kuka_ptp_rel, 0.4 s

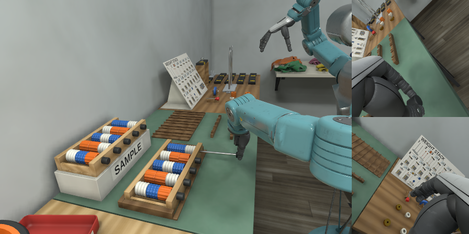R joints 138 60 -56 117 99 -116 57, 440 -281 317, 0 0 -100, 100 0 0, 96, tips 15 -12 123, 21 106 124, 4 106 125. L joints 140 72 -121 126 112 -49 -30, 469 221 42, 4 0 -100, -29 96 -1, 5, tips 15 -33 124, 15 -62 125, 6 -45 63. Torso joints 106. Base. Camera 323 878 447, 46 -80 -37, -88 -47 -7

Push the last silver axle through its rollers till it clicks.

L: PTP_REL {A1 0.07, A2 0.33, A3 -0.16, A4 0.90, A5 -2.92, A6 1.18, A7 0.76}
L: GRIP(0.0)
